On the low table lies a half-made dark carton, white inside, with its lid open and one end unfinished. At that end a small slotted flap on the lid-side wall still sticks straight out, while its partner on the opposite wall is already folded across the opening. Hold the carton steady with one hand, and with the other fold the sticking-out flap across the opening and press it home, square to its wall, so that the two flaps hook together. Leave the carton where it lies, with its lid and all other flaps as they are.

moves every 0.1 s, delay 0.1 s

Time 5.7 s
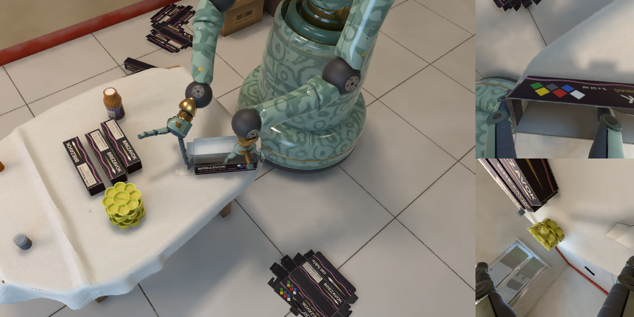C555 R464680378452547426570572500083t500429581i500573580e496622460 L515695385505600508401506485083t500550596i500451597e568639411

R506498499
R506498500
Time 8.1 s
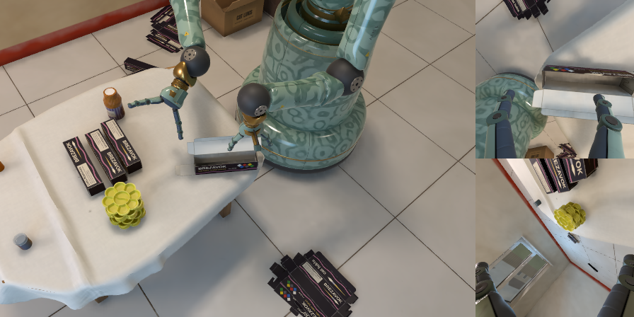C555 R462654381451547426569572500083t500430582i500570582e477614471 L518671382506600508401507485083t500549596i500451597e570639411

R497487506 L507482495e506494486
hold
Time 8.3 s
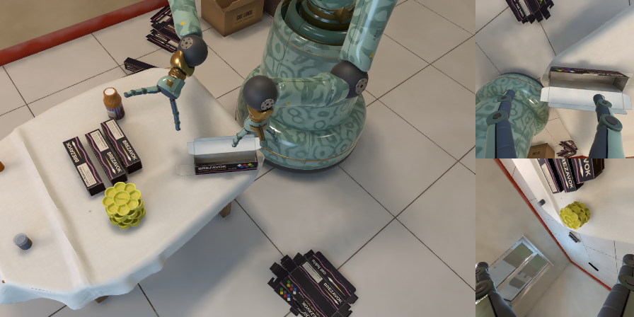C555 R461650383452547426570572500083t500430582i500570583e473611474 L520665380506600508401507485083t500549596i500451597e571638407

hold
hold
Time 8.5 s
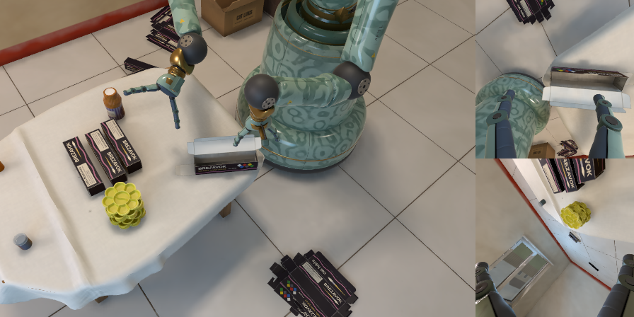C555 R461650383452547426570572500083t500430582i500570583e473611475 L520665380506600508401507485083t500549596i500451597e572638406

L500499500
hold
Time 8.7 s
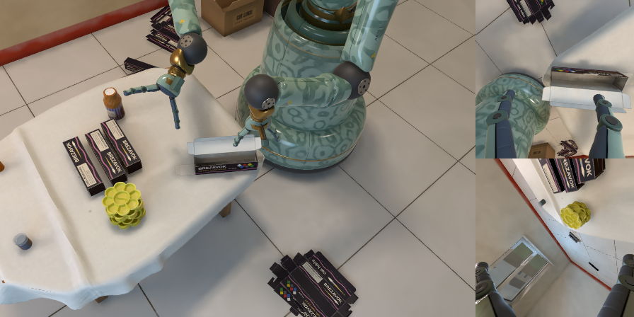C555 R461650383452547426570572500083t500430582i500570583e473611475 L520665380506600508401507485083t500549596i500451597e572638406

hold
hold
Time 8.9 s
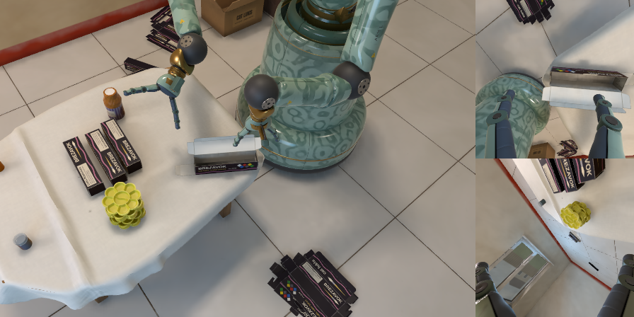C555 R461650383452547426570572500083t500430582i500570583e473611475 L520665380506600508401507485083t500549596i500451597e572638406

hold
hold
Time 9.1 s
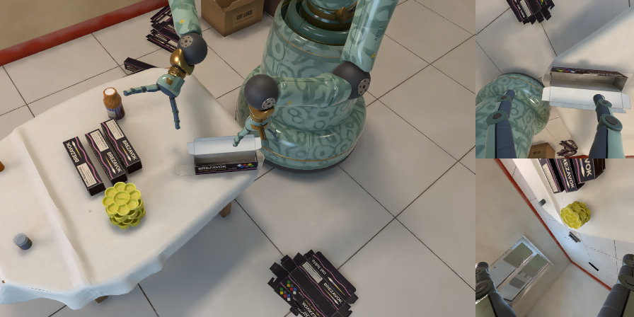C555 R461650383452547426570572500083t500430582i500570583e473611475 L520665380506600508401507485083t500549596i500451597e572638406

done
